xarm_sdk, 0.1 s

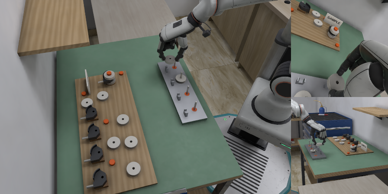R 129 -481 111, 1 -1 -100, 46 -89 1, 24, tips 21 35 176, 22 97 178, 9 64 89, -14 61 80, -31 59 73. Base. Camera 889 -112 827, -53 -36 -77, -55 84 -1
arm.set_servo_cartesian([129.2, -481.3, 110.6, 179.1, 0.0, 27.1])
arm.set_gripper_position(149)
arm.move_thumb(21.2, 35.3, 176.3)
arm.move_index(21.5, 96.9, 178.2)
arm.move_middle(9.2, 64.1, 88.7)
arm.move_ring(-14.2, 60.5, 79.8)
arm.move_little(-31.1, 59.2, 72.6)
base.move(0.0, 0.0, 0.0)

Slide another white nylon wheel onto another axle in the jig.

arm.set_servo_cartesian([95.7, -474.2, 107.5, 180.0, 0.4, 27.0])
arm.set_gripper_position(55)
arm.move_thumb(22.3, 53.7, 171.6)
arm.move_index(24.0, 78.0, 173.8)
arm.move_middle(9.3, 64.1, 88.6)
arm.move_ring(-14.9, 60.2, 80.1)
arm.move_little(-30.3, 58.6, 73.2)
base.move(0.1, 0.0, 0.0)
